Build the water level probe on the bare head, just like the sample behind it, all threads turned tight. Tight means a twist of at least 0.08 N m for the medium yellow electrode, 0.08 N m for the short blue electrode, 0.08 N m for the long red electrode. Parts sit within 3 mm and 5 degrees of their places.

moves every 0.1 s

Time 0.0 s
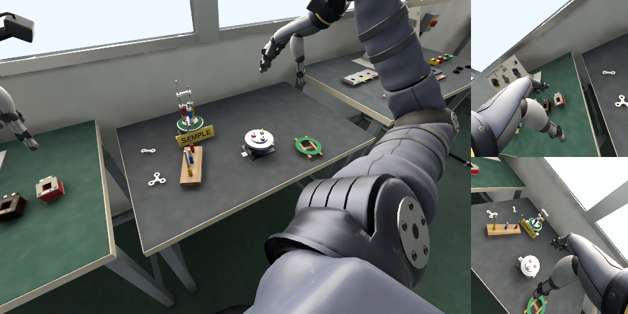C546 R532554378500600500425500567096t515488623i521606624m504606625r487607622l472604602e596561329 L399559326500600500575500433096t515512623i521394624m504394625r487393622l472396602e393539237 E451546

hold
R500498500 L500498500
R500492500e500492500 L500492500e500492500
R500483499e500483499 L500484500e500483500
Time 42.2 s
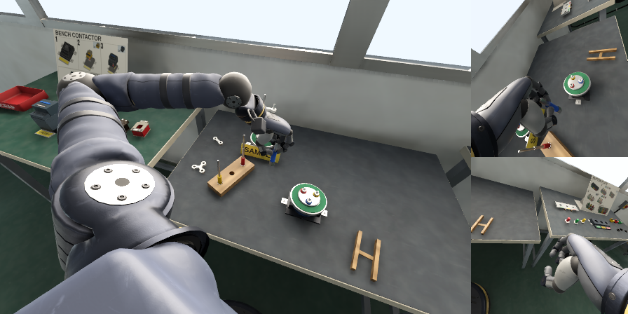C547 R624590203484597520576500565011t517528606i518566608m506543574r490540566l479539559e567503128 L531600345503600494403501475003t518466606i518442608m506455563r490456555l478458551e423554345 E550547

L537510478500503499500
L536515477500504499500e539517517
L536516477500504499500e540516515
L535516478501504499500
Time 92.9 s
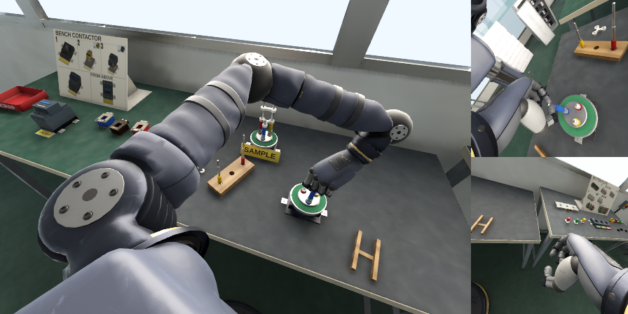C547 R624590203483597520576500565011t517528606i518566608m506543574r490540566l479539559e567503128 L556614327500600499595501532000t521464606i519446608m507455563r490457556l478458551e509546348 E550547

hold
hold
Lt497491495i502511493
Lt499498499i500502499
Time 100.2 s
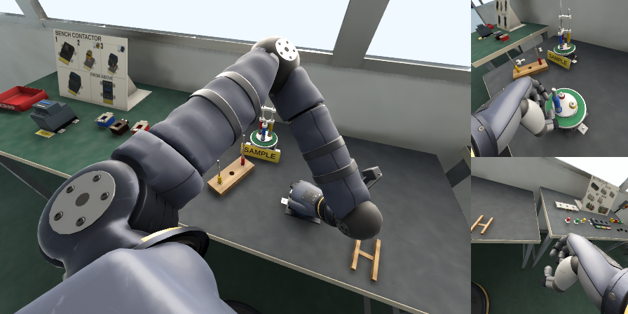C547 R624590203483597520576500565011t517528606i518566608m506543574r490540566l479539559e567503128 L553625325530591530572500431011t518472607i518435608m506457573r490460565l479461559e517536340 E550547

L483491497500490500500
L483496502500486500500
L483500506500483500500
L483502507500482500500
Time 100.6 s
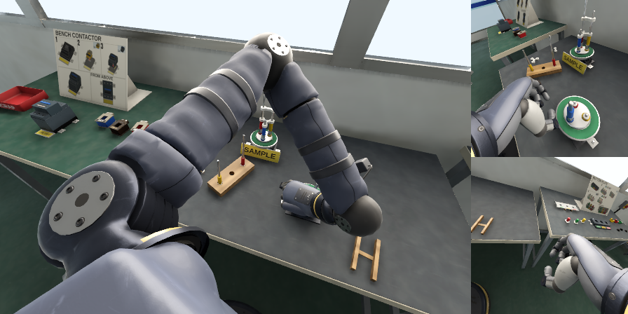C547 R624590203483597520576500565011t517528606i518566608m506543574r490540566l479539559e567503128 L545622326523590536584500446011t518472607i518435608m506457574r490460566l478461560e514537343 E550547

L483502508500482501500
L483502508500482501500
L483501508500481500500
L483501508500481500500
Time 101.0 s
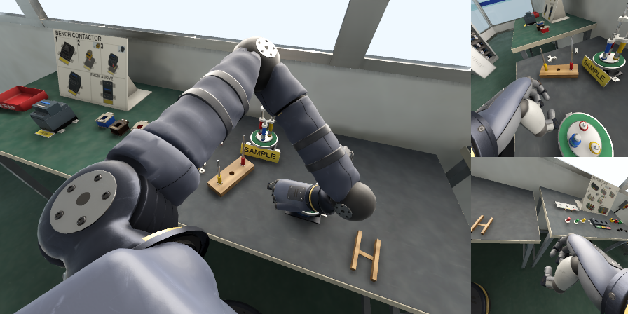C547 R624590203483597520576500565011t517528606i518566608m506543574r490540566l479539559e567503128 L537623329512590541596500472011t518472607i518435608m506457574r490460566l478461560e510539346 E550547

L483502508500482500500e486501508
L483502508500482500500e487500507
L484501508500482500500
L484501508499482500500
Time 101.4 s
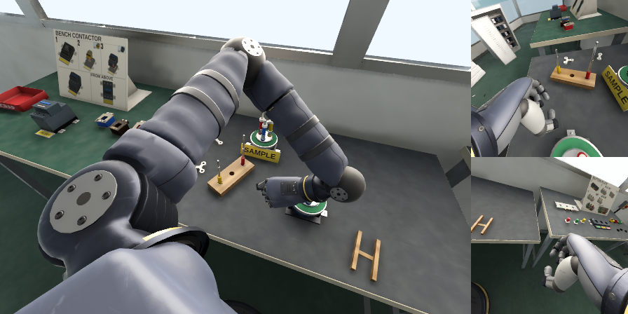C547 R624591203483597520576500565011t517528606i518566608m506543574r490540566l479539559e567503128 L529624333500590543600500500011t518472607i518435608m506457574r490460566l478461560e503540350 E550547

L483502508499482500500
L483502508500482500500
L483502509500482500500
L483501509500482500500
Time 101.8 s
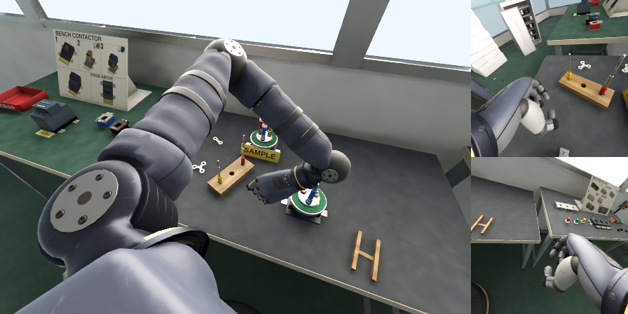C547 R624591203483597520576500565011t517528606i518566608m506543574r490540566l479539559e567503128 L521625336489591540596500528011t518472607i518435608m506457574r490460566l478461560e495542353 E550547

L483501509500481500500
L483501509500481500500e480500505
L483501509500482501500
L483501509500482500500
